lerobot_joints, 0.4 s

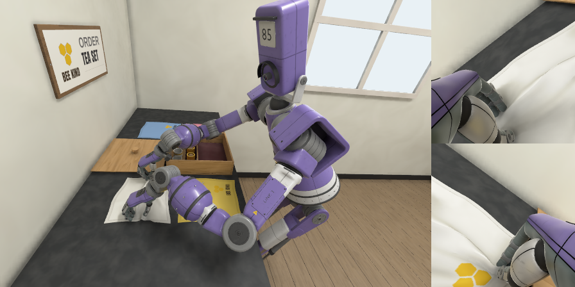R joints 77 20 -57 90 22 -81 53, 594 -44 36, -2 0 -100, 100 0 -2, 0, tips 11 46 122, 16 57 126, 4 59 123, -12 54 122. L joints 64 28 -41 96 21 -77 40, 584 139 15, -1 0 -100, -100 0 1, 30, tips 15 -35 124, 20 -80 125, 4 -80 125, -13 -80 122. Torso joints 410. Base. Camera 399 690 648, -11 -87 -49, -99 7 10
{"right_j1.pos": 76.9, "right_j2.pos": 19.6, "right_j3.pos": -56.9, "right_j4.pos": 89.8, "right_j5.pos": 21.7, "right_j6.pos": -81.3, "right_j7.pos": 52.9, "right_grip.pos": 0, "right_thumb_x.pos": 11.3, "right_thumb_y.pos": 45.7, "right_thumb_z.pos": 122.1, "right_index_x.pos": 16.4, "right_index_y.pos": 56.9, "right_index_z.pos": 126.1, "right_middle_x.pos": 4.2, "right_middle_y.pos": 59.0, "right_middle_z.pos": 123.2, "right_ring_x.pos": -12.5, "right_ring_y.pos": 53.5, "right_ring_z.pos": 121.8, "left_j1.pos": 63.6, "left_j2.pos": 28.0, "left_j3.pos": -41.1, "left_j4.pos": 96.3, "left_j5.pos": 20.5, "left_j6.pos": -77.4, "left_j7.pos": 40.0, "left_grip.pos": 31, "left_thumb_x.pos": 14.6, "left_thumb_y.pos": -34.9, "left_thumb_z.pos": 124.1, "left_index_x.pos": 20.5, "left_index_y.pos": -79.9, "left_index_z.pos": 124.9, "left_middle_x.pos": 4.3, "left_middle_y.pos": -79.7, "left_middle_z.pos": 124.6, "left_ring_x.pos": -12.9, "left_ring_y.pos": -80.4, "left_ring_z.pos": 121.9, "t1.pos": 409.8, "forward.pos": 0.0, "left.pos": 0.0, "turn_left.pos": 0.0}

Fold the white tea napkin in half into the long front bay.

{"right_j1.pos": 76.9, "right_j2.pos": 19.6, "right_j3.pos": -56.9, "right_j4.pos": 89.8, "right_j5.pos": 21.7, "right_j6.pos": -81.3, "right_j7.pos": 52.9, "right_grip.pos": 0, "right_thumb_x.pos": 18.0, "right_thumb_y.pos": 68.7, "right_thumb_z.pos": 110.1, "right_index_x.pos": 19.8, "right_index_y.pos": 36.6, "right_index_z.pos": 117.7, "right_middle_x.pos": 4.7, "right_middle_y.pos": 56.7, "right_middle_z.pos": 122.0, "right_ring_x.pos": -12.5, "right_ring_y.pos": 53.4, "right_ring_z.pos": 121.7, "left_j1.pos": 63.4, "left_j2.pos": 28.0, "left_j3.pos": -41.2, "left_j4.pos": 95.9, "left_j5.pos": 20.5, "left_j6.pos": -77.1, "left_j7.pos": 39.9, "left_grip.pos": 11, "left_thumb_x.pos": 15.1, "left_thumb_y.pos": -35.2, "left_thumb_z.pos": 124.2, "left_index_x.pos": 22.2, "left_index_y.pos": -70.5, "left_index_z.pos": 126.9, "left_middle_x.pos": 3.1, "left_middle_y.pos": -71.4, "left_middle_z.pos": 128.1, "left_ring_x.pos": -13.3, "left_ring_y.pos": -66.6, "left_ring_z.pos": 123.0, "t1.pos": 409.7, "forward.pos": 0.2, "left.pos": 0.0, "turn_left.pos": 0.0}
